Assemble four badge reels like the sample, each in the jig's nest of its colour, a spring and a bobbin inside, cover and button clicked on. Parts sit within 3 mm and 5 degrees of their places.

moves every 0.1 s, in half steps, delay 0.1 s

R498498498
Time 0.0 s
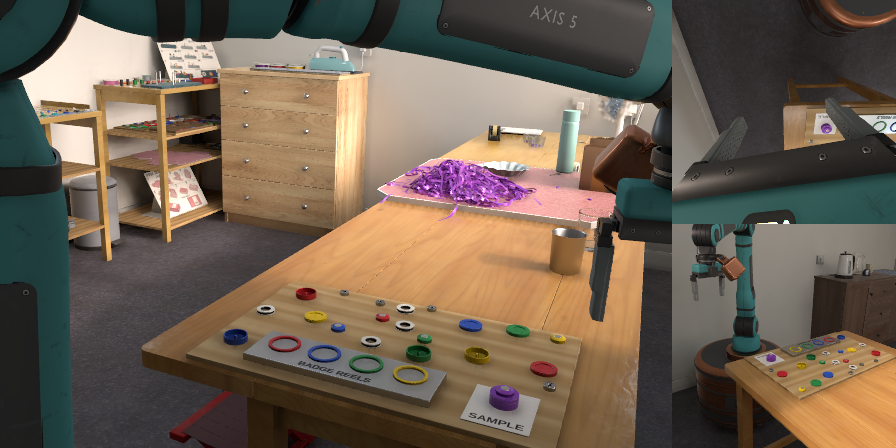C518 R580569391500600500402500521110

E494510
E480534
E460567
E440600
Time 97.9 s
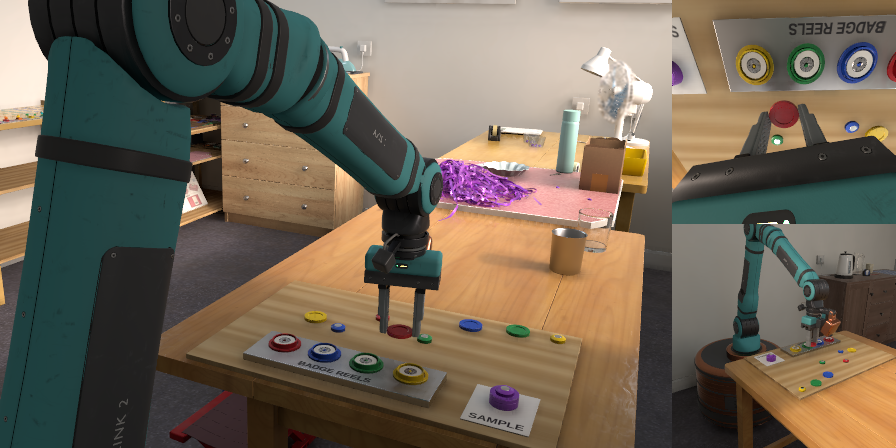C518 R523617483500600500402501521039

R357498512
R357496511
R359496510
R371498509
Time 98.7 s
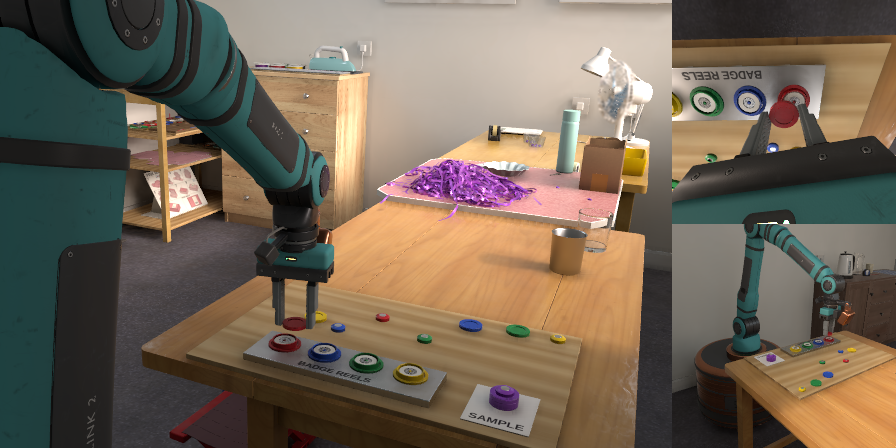C518 R485617486500600500402500521039

hold
hold
hold
hold
R500512498
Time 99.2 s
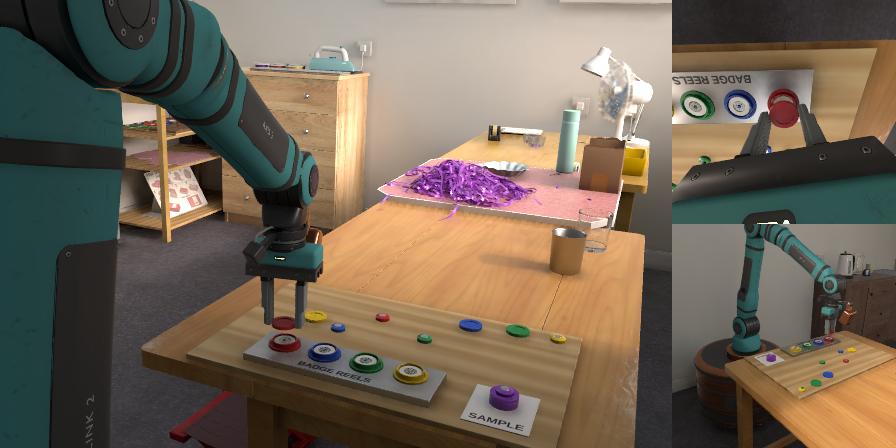C518 R483617486500600500402500521039

R500524498
R500530500
R500526500
R500518498
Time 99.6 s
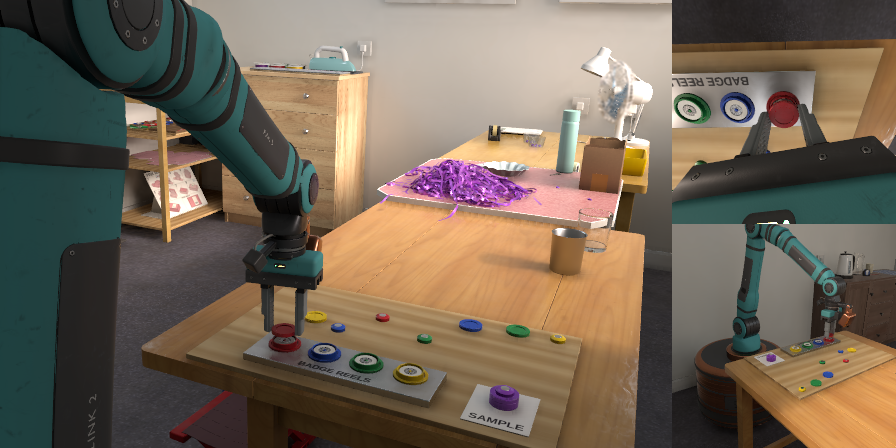C518 R483621486500600500402500521039

R500510498
hold
R500502498502500500510
hold
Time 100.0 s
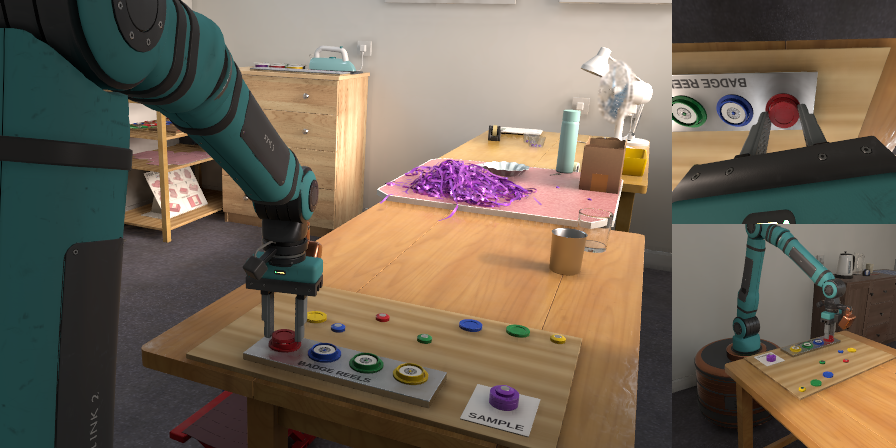C518 R483623486500600500402500521049

hold
R500498498500500500500
R500496500
R500484500
R500474498
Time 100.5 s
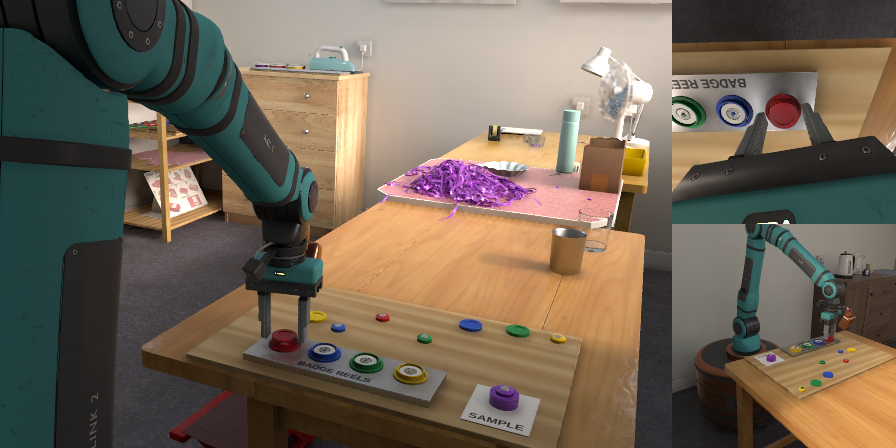C518 R483622487500600500402500521049

R500474498
R500482498500500500473
R500494500
R500502500
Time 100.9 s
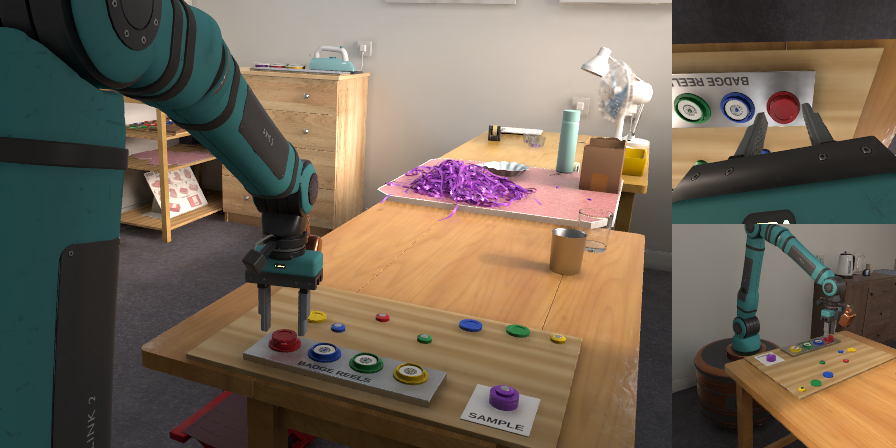C518 R483619486500600500402500521049

R500510498
R500514498
R500518498
R500520500
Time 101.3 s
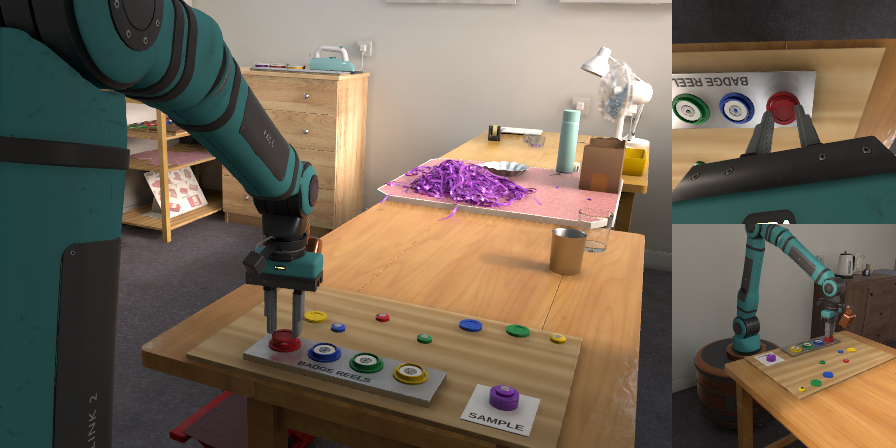C518 R483621486500600500402500521022

R500522498
R500526498
R500526498
hold
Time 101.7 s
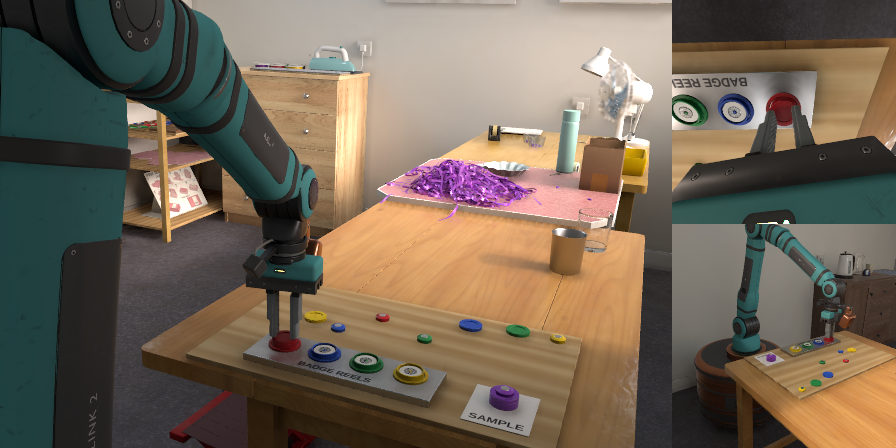C518 R483622486500600500402500521022

hold
R500512498
R500496498
R500482498
R502470500
R520462506
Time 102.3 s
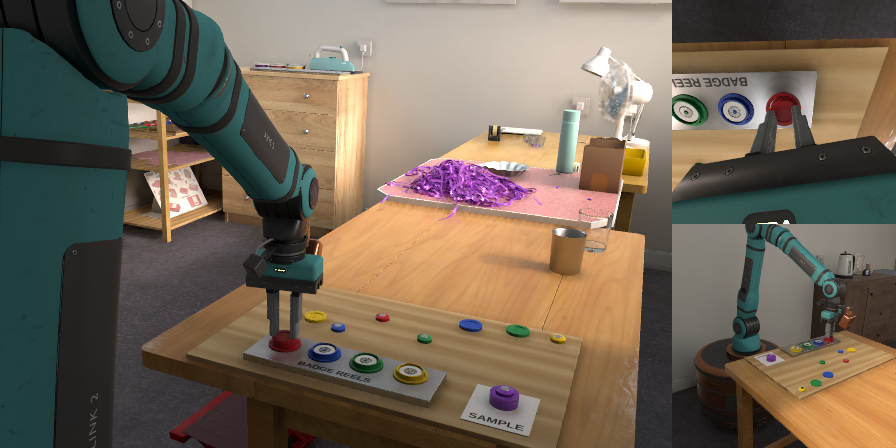C518 R483621487500600500402500521022

R544464513
R579476526
R608488536500500500527
R628494544
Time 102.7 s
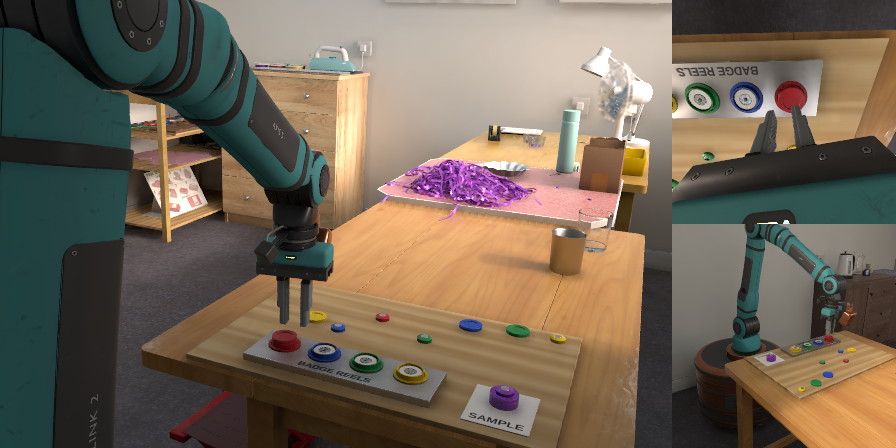C518 R491616489500600500402500521022

R637496546
R641496547
R641498547
R641498545
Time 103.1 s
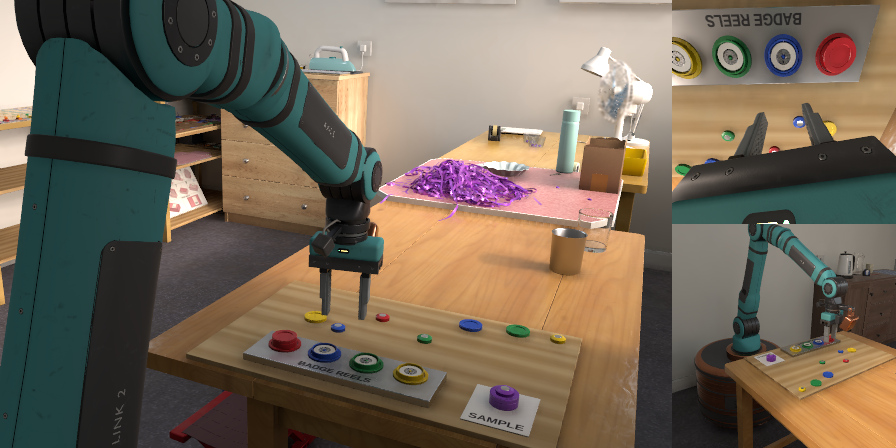C518 R512616497499600500402499521049

R641498545
R641498547
R641498547
R639502548
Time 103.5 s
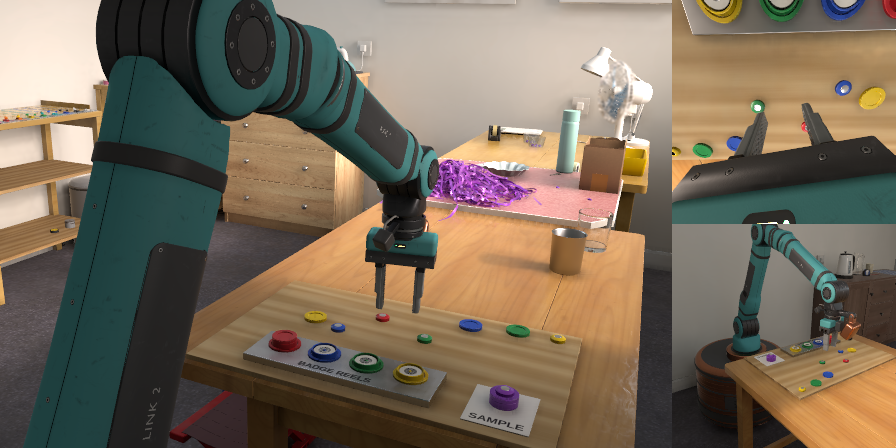C518 R535616504499600500402499521049

R635510546
R617526538
R593542531
R564544521
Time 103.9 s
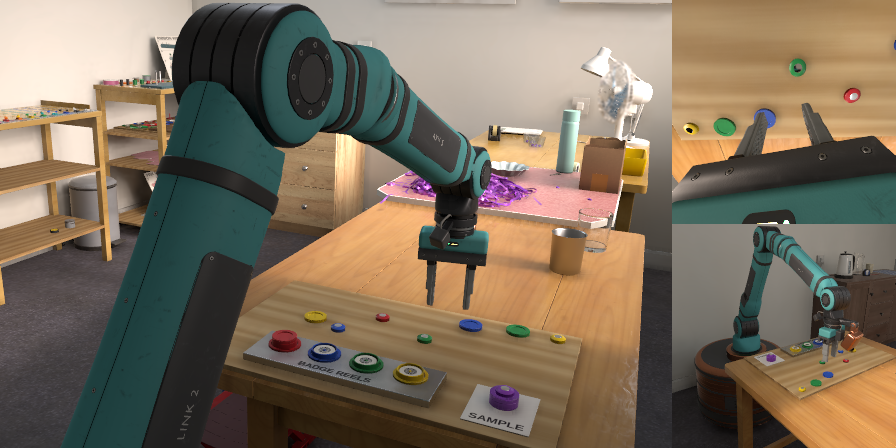C518 R555619512499600500402499521049

R540538514
hold
hold
R502500500
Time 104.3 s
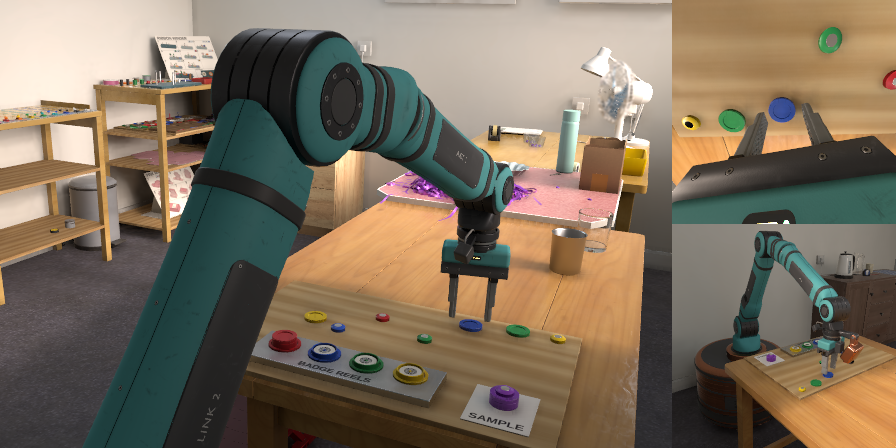C518 R562625514500600500402500521049

hold
hold
R500508498
R500516498
R500518498
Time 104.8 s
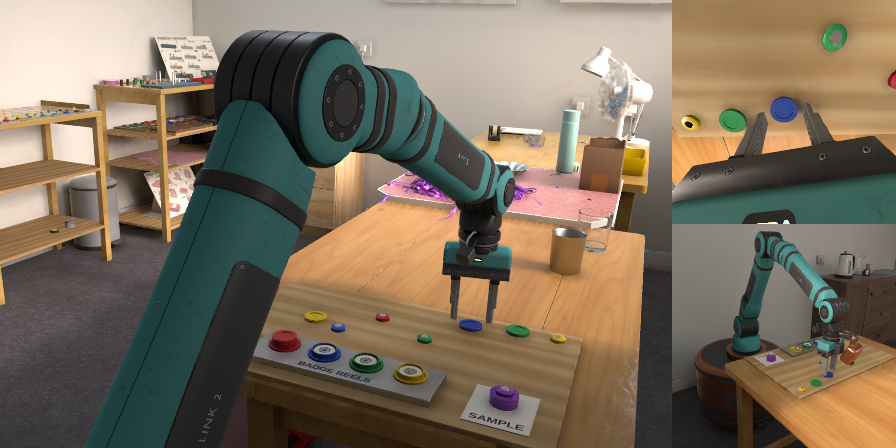C518 R562625514500600500402500521049

R500514498
R498508498
hold
hold
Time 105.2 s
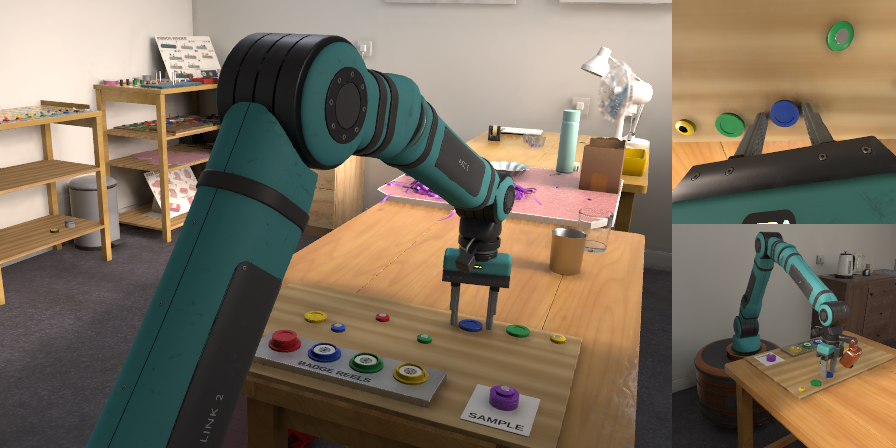C518 R562628514500600500402500521049

R498496500500500500486
hold
hold
hold
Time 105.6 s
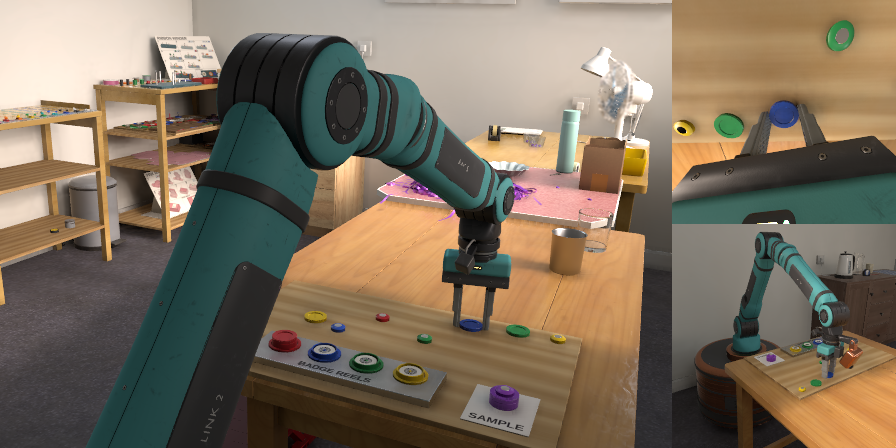C518 R562628514500600500402500521039

R500498498
R500498498500500500495
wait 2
R498484498
R498468498
R491444496
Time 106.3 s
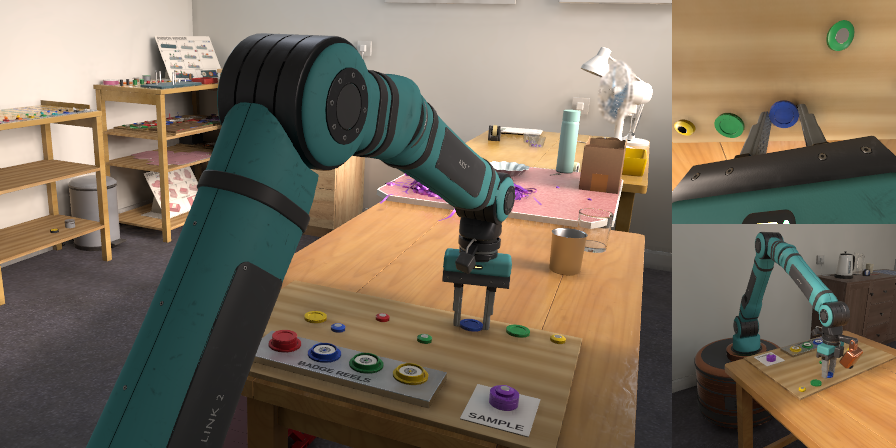C518 R563627514500600500402500521039

R481432490
R447438471
R412456452
R384476435
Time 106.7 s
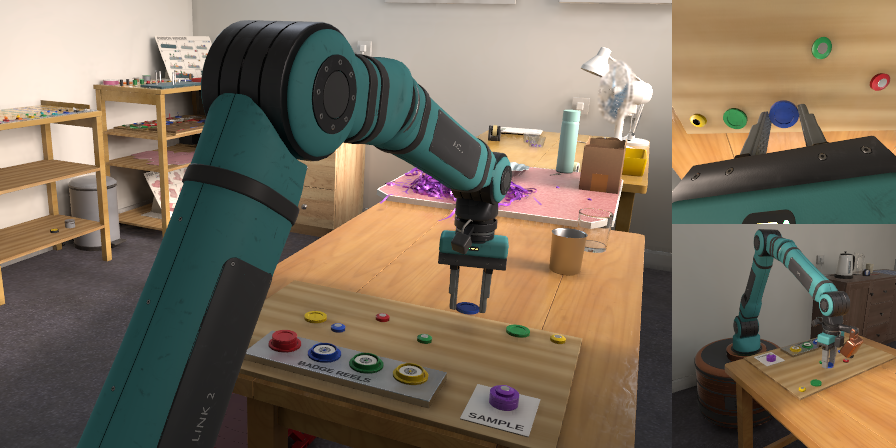C518 R556618511500600500402500521039

R372488430
R367494426500500500500
R367496426
R365496425
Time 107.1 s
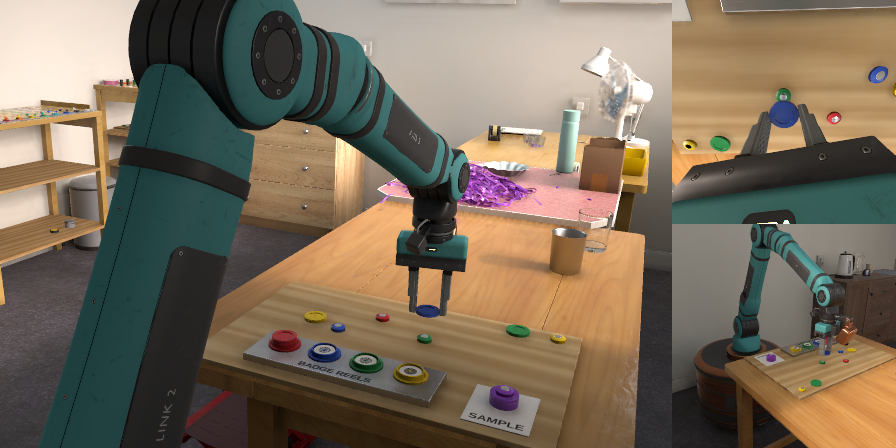C518 R536617500500600500402500521039

R365498425
R365498425
R367498427
R381496434
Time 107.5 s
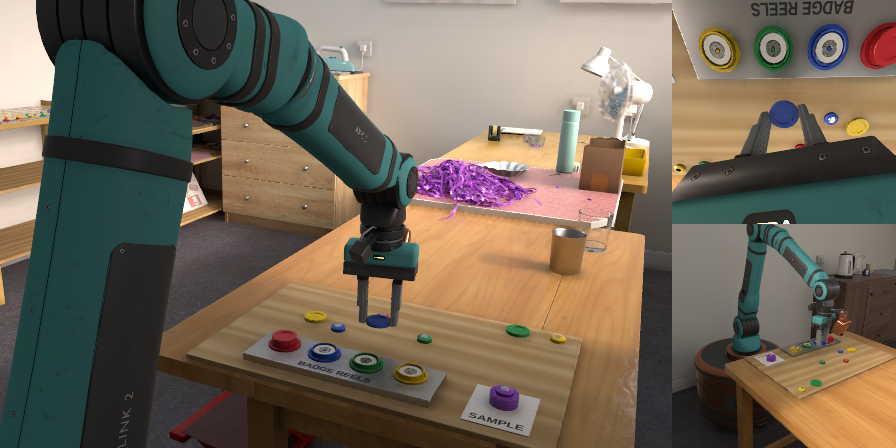C518 R515617488500600500402500521039

R397498441
R421498456
R444498467
hold
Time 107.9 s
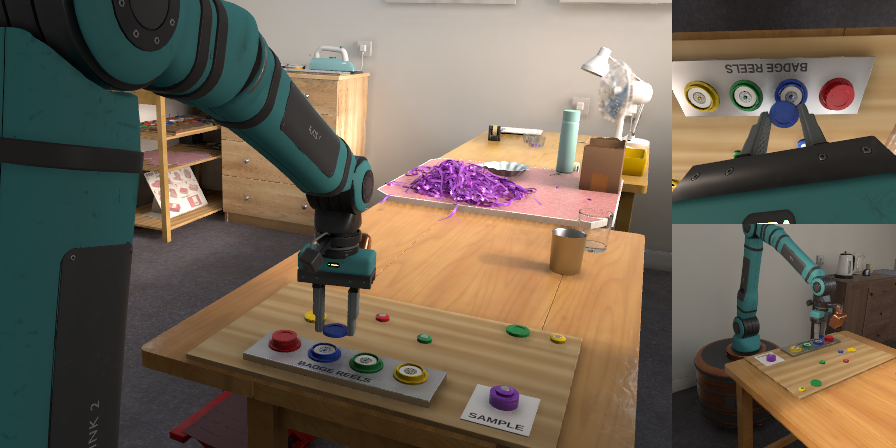C518 R501617480500600500402500521039

R483498489
hold
hold
hold
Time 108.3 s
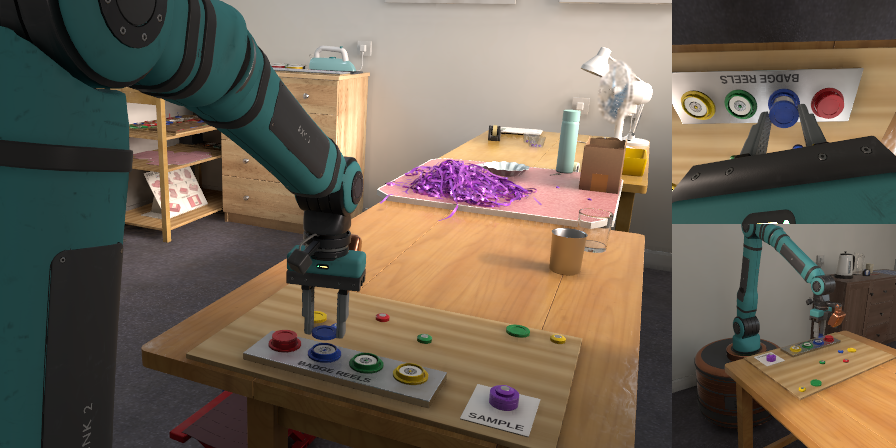C518 R499617479500600500402500521039

hold
R500510500
R500524500
R500530500
R500528498
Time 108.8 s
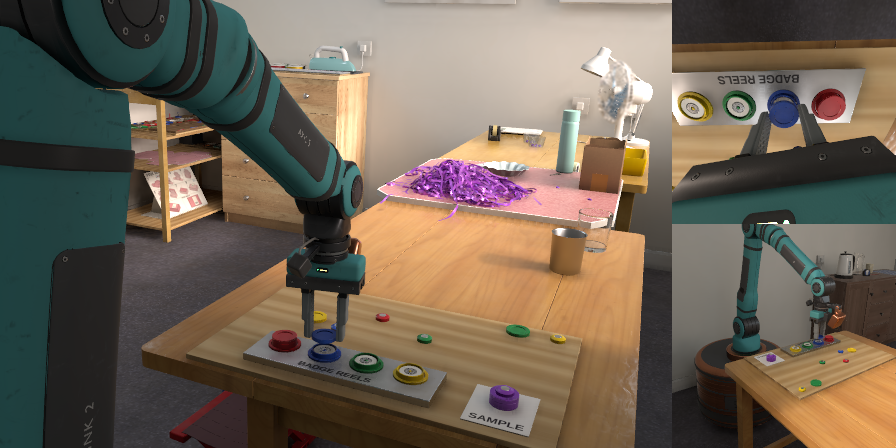C518 R499620479500600500402500521039

R500518498
R500512498
hold
R498502498500500500510
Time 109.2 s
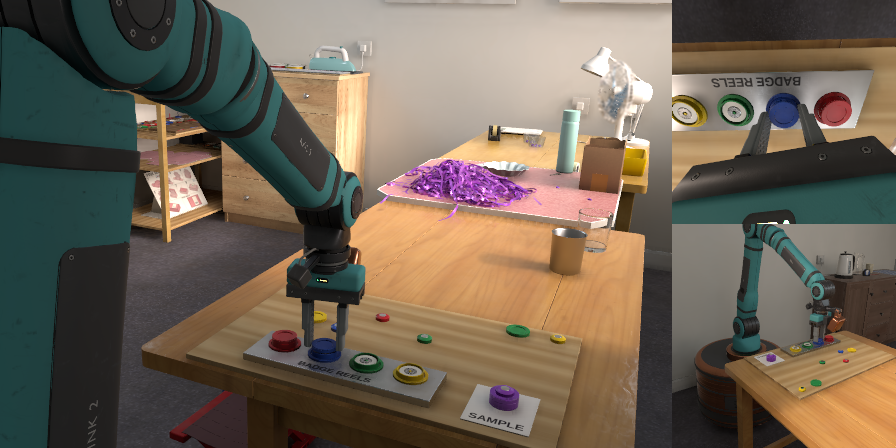C518 R499623479500600500402500521039

hold
hold
hold
R500494498
R500484498
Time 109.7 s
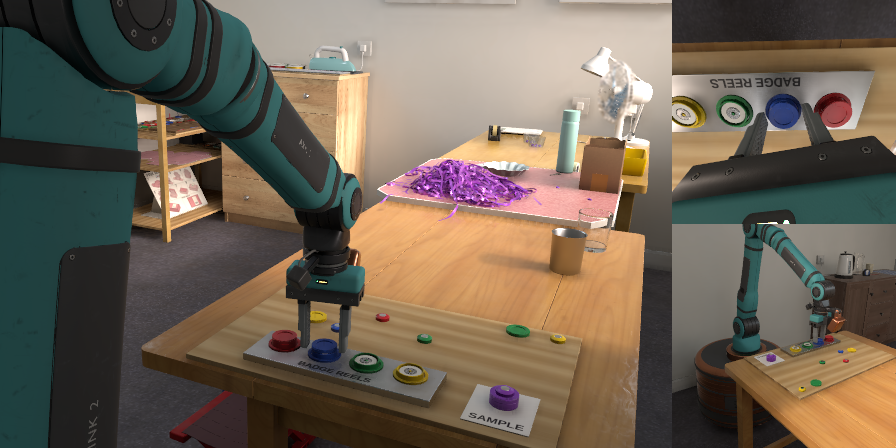C518 R499623479500600500402500521049

R500474498
R500474500
R500482500500500500473
R500494498
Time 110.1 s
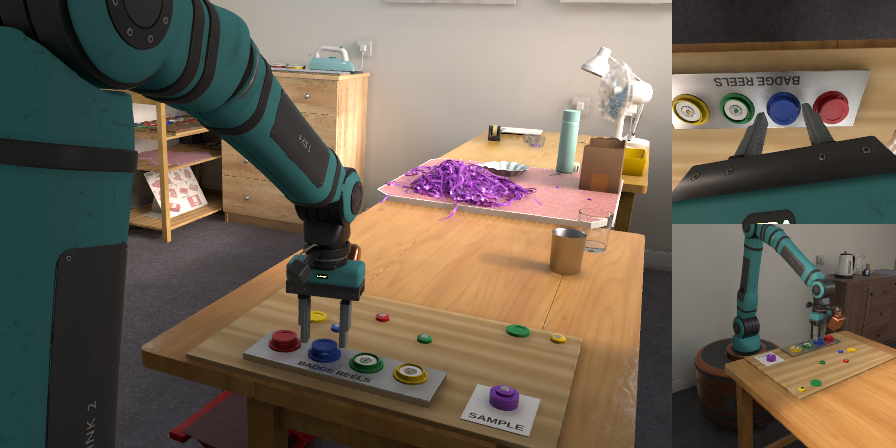C518 R499620479500600500402500521036

R500504498
R500510498
R500514498
R498518498
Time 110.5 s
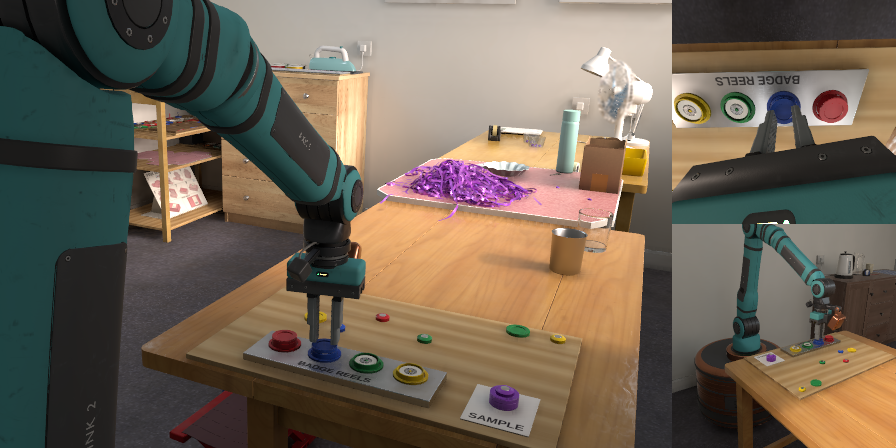C518 R499621479500600500402500521022

R498520498
R498522498
R500526498
R500528498500500500500
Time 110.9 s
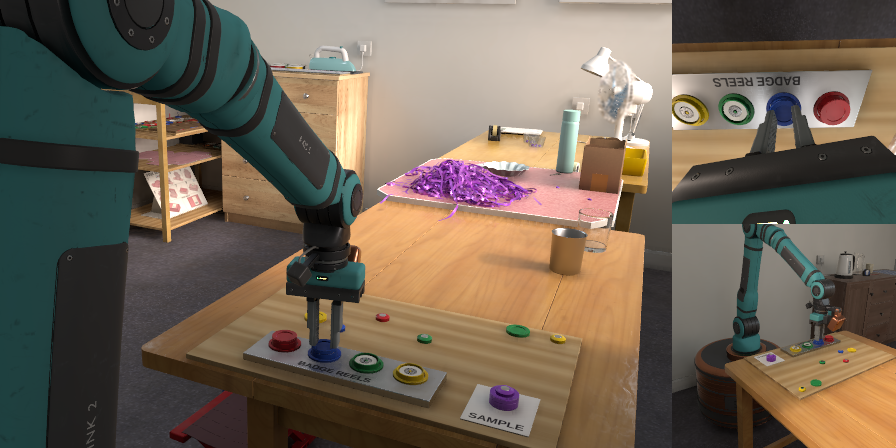C518 R499622479500600500402500521022

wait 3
R498512498
R498496498
R498482498
R502470500
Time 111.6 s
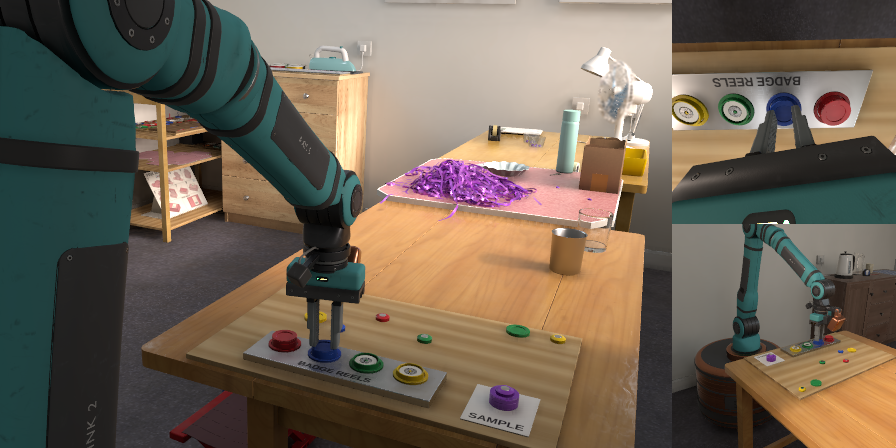C518 R499621479500600500402500521022

R518462506
R540464514
R573476525
R600486536500500500527
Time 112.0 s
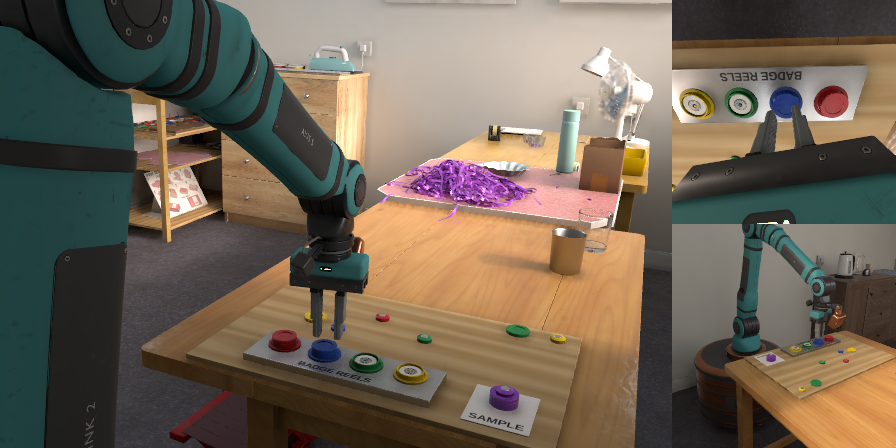C518 R503617481500600500402500521022

R618494542
R626496544
R629498546
R629498546
